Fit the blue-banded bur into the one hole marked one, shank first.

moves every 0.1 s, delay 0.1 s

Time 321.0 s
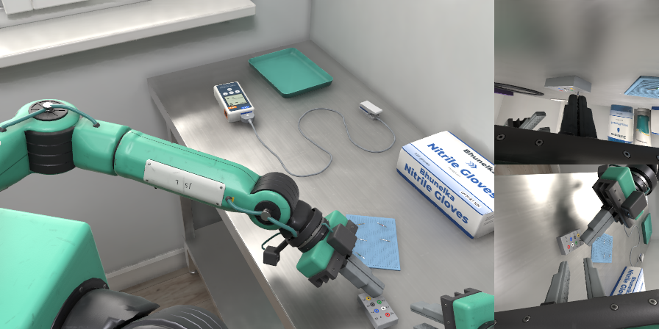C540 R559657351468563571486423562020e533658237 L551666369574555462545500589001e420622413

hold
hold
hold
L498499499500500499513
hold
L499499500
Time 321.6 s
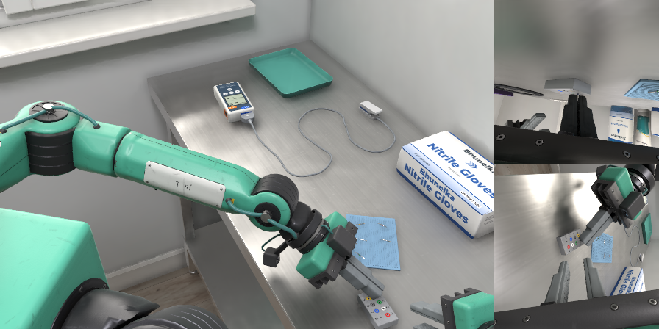C540 R559657351468563571486423562020e533658237 L550666369575554462545500589014e420622413

hold
R499496499 L496493501
R500492498 L491482503
R500487497 L481471508500500500536
R500483496 L468465514
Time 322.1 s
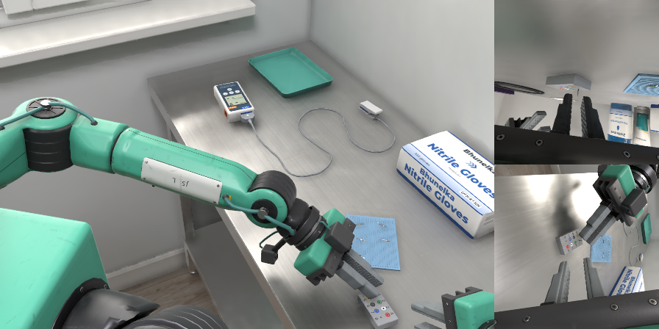C540 R559655350467563571486423562020e534657238 L548662370575554462545500589014e417617417

R499483497e506492501 L466469516
R499488498 L475480511
R500494498 L487491504
L495497501
hold
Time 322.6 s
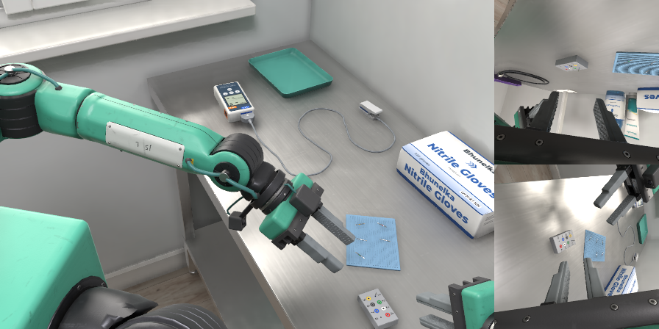C540 R559649349468563571486423562020e535655237 L537651376575554462545500589050e407611423

hold
hold
hold
hold
hold
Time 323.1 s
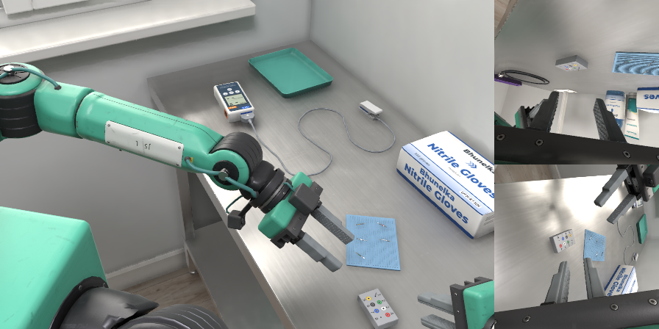C540 R559649349468563571486423562020e535655238 L537651376575554462545500589050e407611423

hold
hold
hold
hold
hold
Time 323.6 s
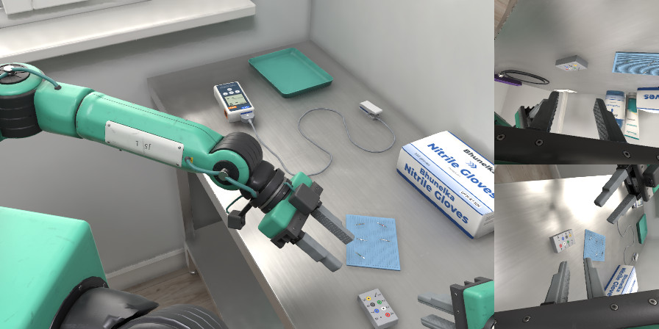C540 R560649349468563571486423562020e535655238 L537651376575554462545500589050e407611423

done
